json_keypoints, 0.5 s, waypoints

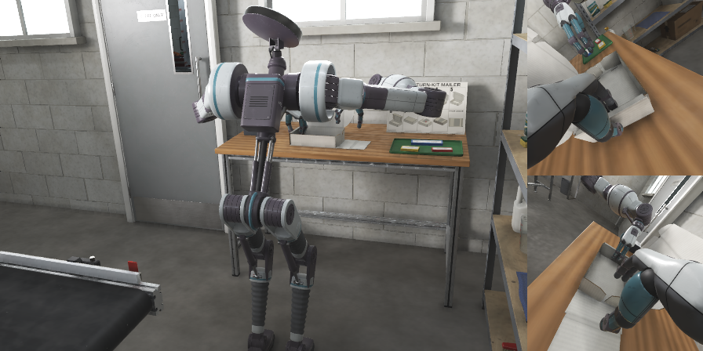R 724 -183 944, 2 16 -99, 14 98 16, 97, tips 22 0 153, 30 116 154, 6 120 154. L 755 116 866, -1 -2 -100, 6 100 -2, 17, tips 21 -39 153, 30 -77 155, 6 -76 155. Base. Camera -1723 -639 1519, 88 34 -33, 34 -94 -5
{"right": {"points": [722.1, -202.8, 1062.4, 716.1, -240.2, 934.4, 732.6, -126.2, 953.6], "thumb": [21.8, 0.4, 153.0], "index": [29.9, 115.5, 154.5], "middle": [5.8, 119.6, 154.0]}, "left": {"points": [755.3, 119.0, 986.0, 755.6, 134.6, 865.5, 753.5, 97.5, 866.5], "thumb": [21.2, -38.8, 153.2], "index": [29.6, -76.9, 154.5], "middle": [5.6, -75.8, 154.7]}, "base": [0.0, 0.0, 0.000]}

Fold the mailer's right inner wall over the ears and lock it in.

{"right": {"points": [727.0, -224.7, 1033.9, 721.0, -257.8, 912.4, 733.0, -181.2, 915.7], "thumb": [21.7, 21.4, 153.0], "index": [29.8, 94.8, 154.5], "middle": [5.8, 98.1, 154.0]}, "left": {"points": [757.4, 120.8, 985.9, 757.0, 126.7, 865.7, 755.9, 106.8, 866.3], "thumb": [23.4, -56.6, 147.6], "index": [29.6, -63.5, 150.7], "middle": [6.5, -67.1, 151.3]}, "base": [-0.1, 0.2, -0.001]}
